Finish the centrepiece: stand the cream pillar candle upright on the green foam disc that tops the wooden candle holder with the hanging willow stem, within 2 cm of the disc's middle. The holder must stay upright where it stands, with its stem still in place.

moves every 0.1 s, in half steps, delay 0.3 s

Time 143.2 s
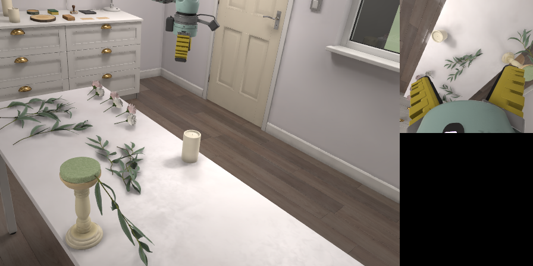C527 R495574517500600499493499400087e470528549

hold
R502502492498504499500
R505504480494510499500e509512491
R511508468490518498500e515520487
R514512460487524498500e522528486
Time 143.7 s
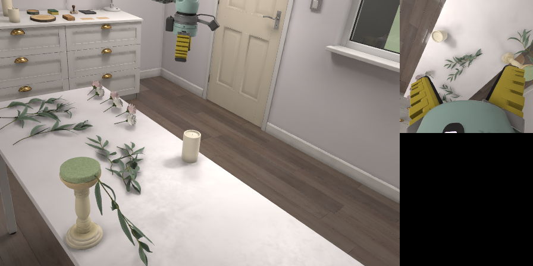C527 R495574517500600499493499400087e470528549

R516514457486530498500e523524489
R516514457482534496500
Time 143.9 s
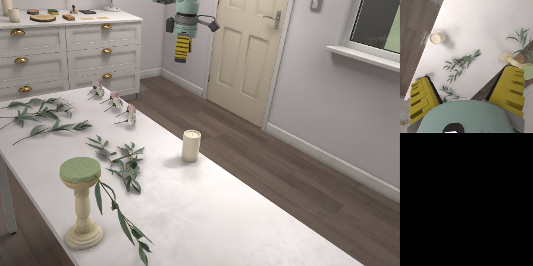C527 R495575515500600496489497401087e471529549

R516516461480536495500
R517516468479536497500
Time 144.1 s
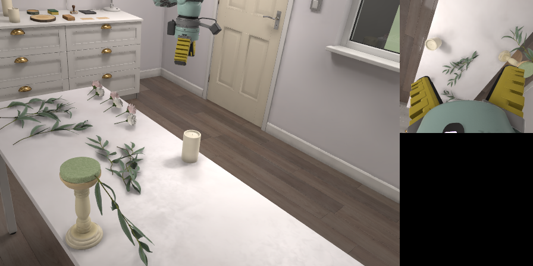C527 R497576510501600492479492402087e473532547

R515514478481536498500
R516514485480536495500e513524515
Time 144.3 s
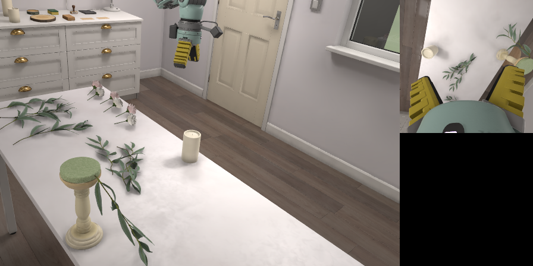C527 R499578506501599486468487406087e475534546

R514516493480536495500
R513516502480536495500
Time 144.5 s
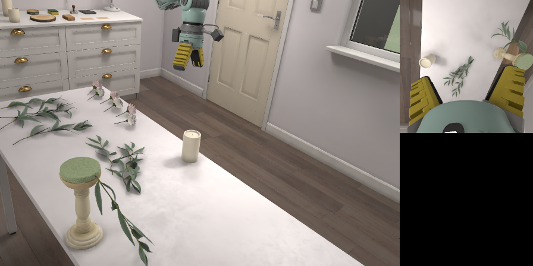C527 R500580503500598479456481412087e477535547

R513514506479536497500
R512516512480536495500
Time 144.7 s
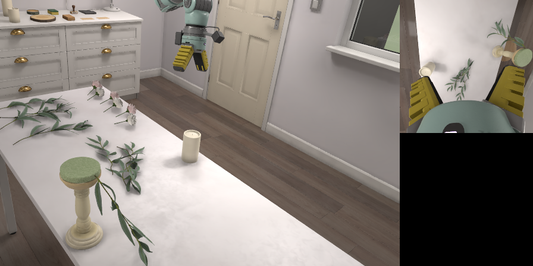C527 R502581502499596473445477420087e478537548

R513516519482536496500
R513516524482536496500
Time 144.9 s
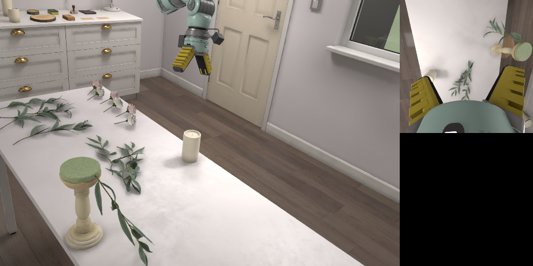C527 R503583502496594467435472429087e479540550

R510516529482536496500
R509516533482536496500
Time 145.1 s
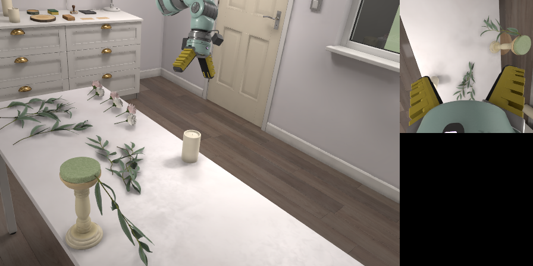C527 R504584503494592462428470438087e480542553

R509516537482536496500
R510516540481536498500
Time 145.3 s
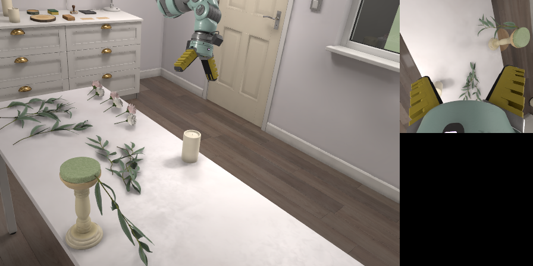C527 R506585506490590458420467449087e482544556

R511516543482534496500e530540548
R512514541482532496500e543552558
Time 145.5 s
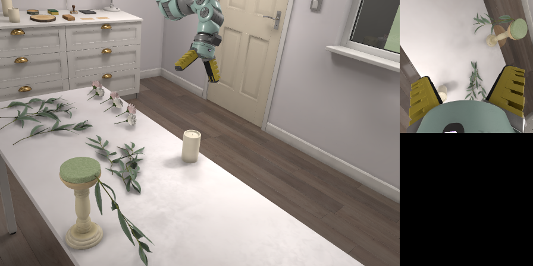C527 R507587510485587452413466465087e483547560

R505514545486532498500e540546556
R504514546485534499500e525528541
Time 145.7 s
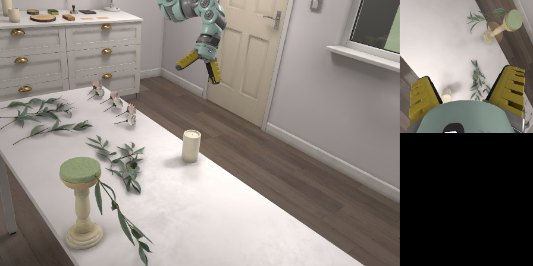C527 R508589514479583449409465479087e485549564

R505514545483534499500
R503512539486528498500
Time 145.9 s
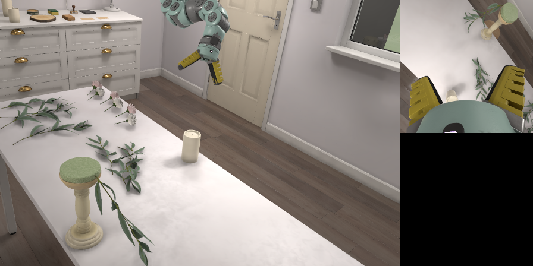C527 R509591519475581446406466491087e489554570

R505508531487522498500e512512517
R506506525488520497500e526522530
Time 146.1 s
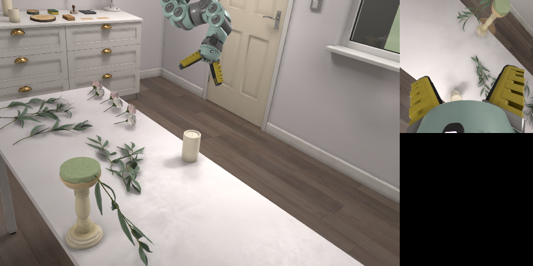C527 R510592524470578445406467504087e492558575

R505510531490522498500e538530547
R504512542487528498500e545528559
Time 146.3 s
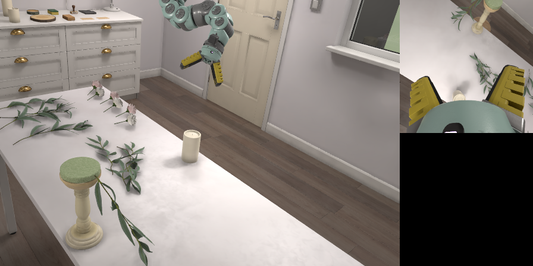C527 R510593528466576444406468514087e493559577

R505514549485532499500e546522562
R508514553481534498500e544514561
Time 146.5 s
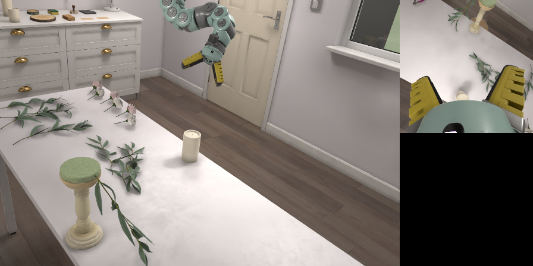C527 R511594530463574444407470523087e495561579

R508514553481536498500e545508559
R509514551481536498500e550500557
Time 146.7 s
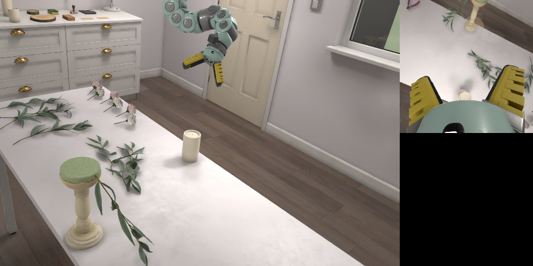C527 R511595535458572445410472533087e499564585

R508514548482536496500e553494556
R509514546482536496500e553490552
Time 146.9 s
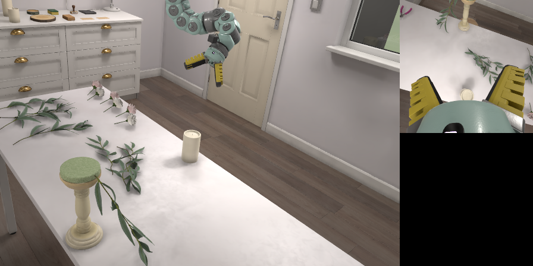C527 R512597539453569445413475543087e504565592

R510514545480536495500e555488544
R512514541481536498500e553486534
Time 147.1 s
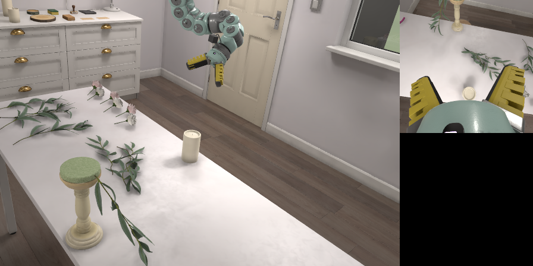C527 R513598544447566447419479555087e509566598

R509514537482534496500e549486523
R510512529484530497500e543488512
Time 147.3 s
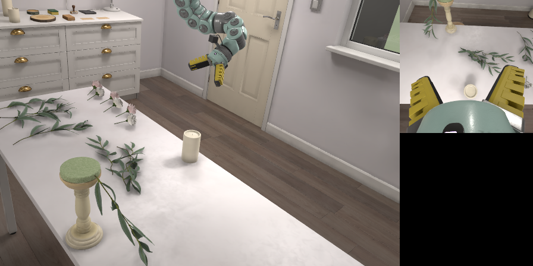C527 R514600550440563451428486568087e514565603

R510512525486526496500e537490506
R511514523491518496500e530490507
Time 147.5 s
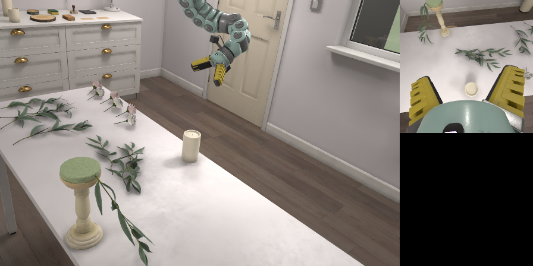C527 R515602555435561455438491578087e520563607

R509516522496510498500e523490509
R509514522e515492510
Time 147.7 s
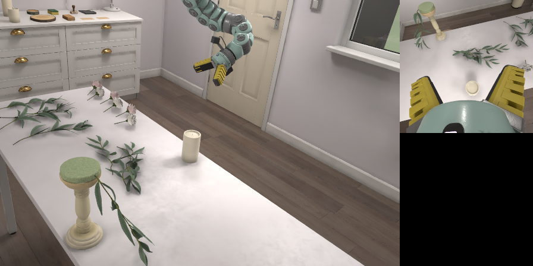C527 R516603558431559458446497584087e524562609

R507512517500502500500e510496507
hold
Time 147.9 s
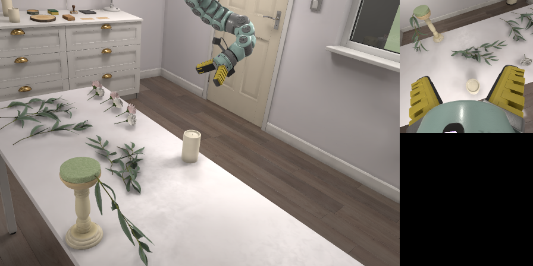C527 R517605560430559460451500587087e527561609

hold
hold
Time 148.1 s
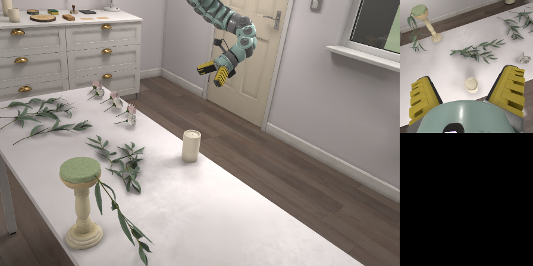C527 R518606561429559461452500588087e529560610

hold
R502502501
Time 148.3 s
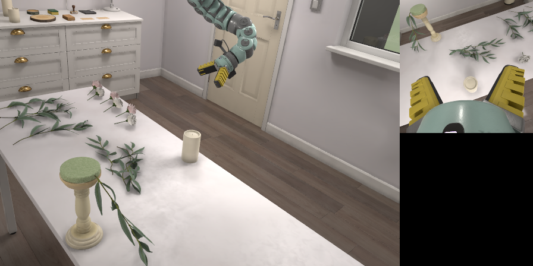C527 R518607563429559461452500588087e530560611

R502508501e500508500
R500520500e500520500
R498532499e499534502
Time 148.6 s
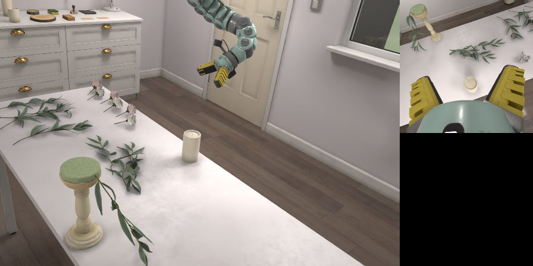C527 R518607562429559461452500588087e530560611

R498544499e500544500
R500554500e499550497
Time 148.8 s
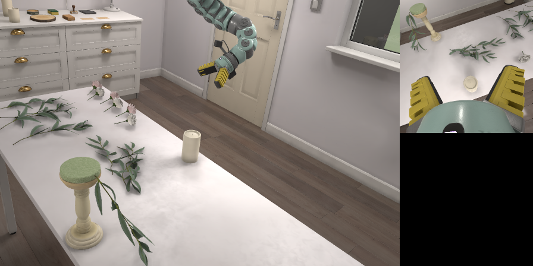C527 R518607563429559461452500588087e530561611

R500556500e499550497
R500552500e499548497
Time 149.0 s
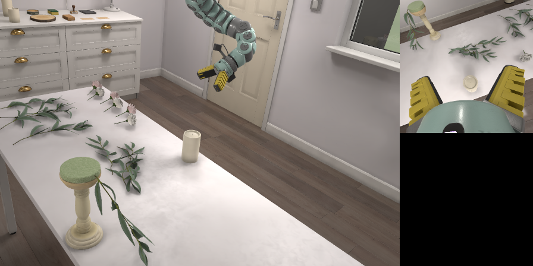C527 R518612562429559461452500588087e530564611

R500546500e500544500
R500542500e499542502
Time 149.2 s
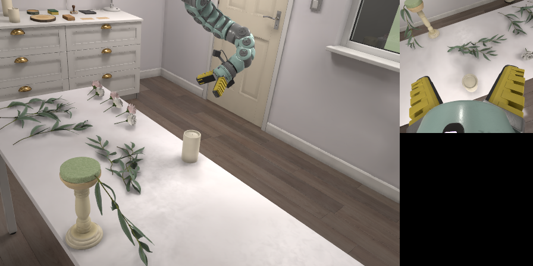C527 R518616563429559461452500588087e530569610

R500542500e499542502
R500544500e500544500
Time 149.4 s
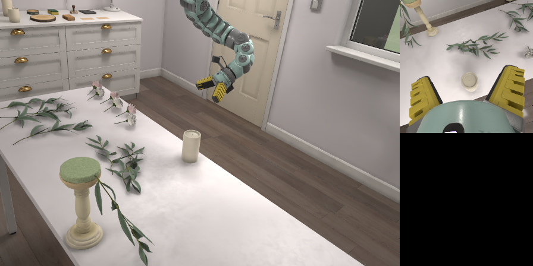C527 R518622562429559461452500588087e530574610

R500544500e500544500
R500544500e500544500
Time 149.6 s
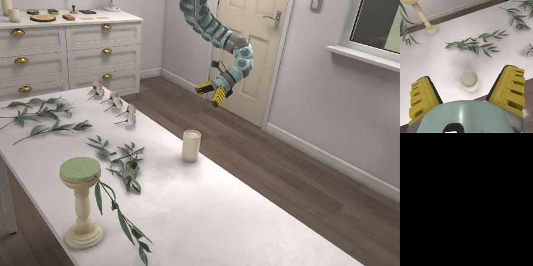C527 R518627563429559461452500588087e530579610

R500544500e500544500
R500542500e500542500
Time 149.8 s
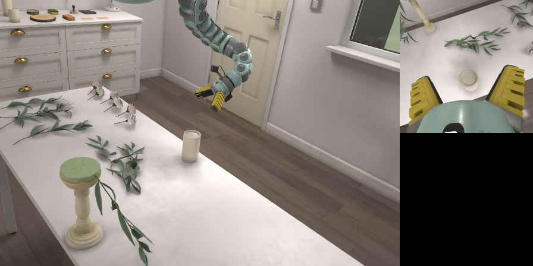C527 R518632563429559461452500588087e530583610

R500540500e500540500
R500540500e500540500
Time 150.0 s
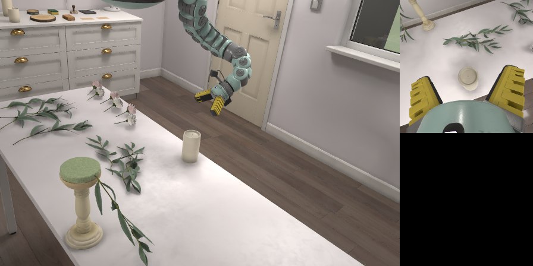C527 R518636563429559461452500588087e530588610

R500542500e500542500
R500542500e500542500
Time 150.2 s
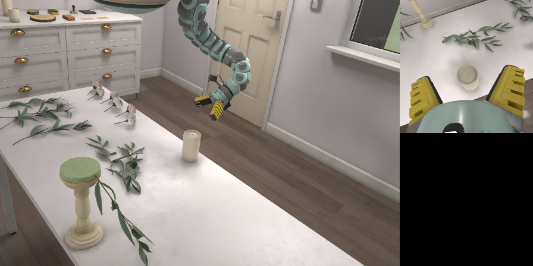C527 R518640563429559461452500588087e530592610

R500536500e501540503
R500528500e500534504
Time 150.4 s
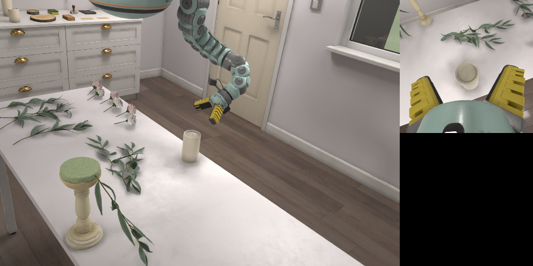C527 R518645563429559461452500588087e530596610

R500514500e500520504
hold
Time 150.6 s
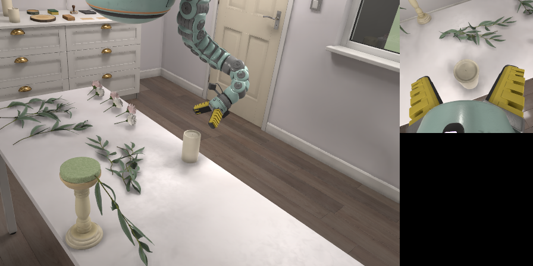C527 R518648563429559461452500588087e530601610

hold
hold
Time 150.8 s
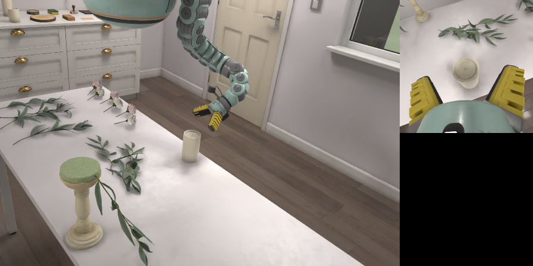C527 R518651563429559461452500588087e530604610

R500502500
hold
